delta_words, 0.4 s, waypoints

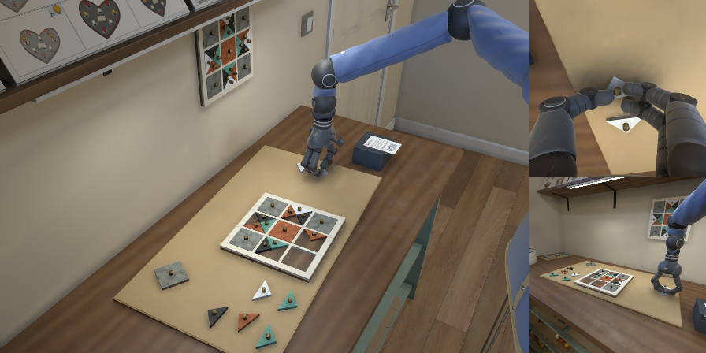R 187 983 1403, 1 100 0, -69 1 -72, 10, tips 0 -17 158, 15 15 160, -15 16 160. Base. Camera 1004, 0 58 81, 100 1 0

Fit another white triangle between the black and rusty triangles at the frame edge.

R down 2 tipaway 0 close 6t500499500i500496500m500492500 B500500500
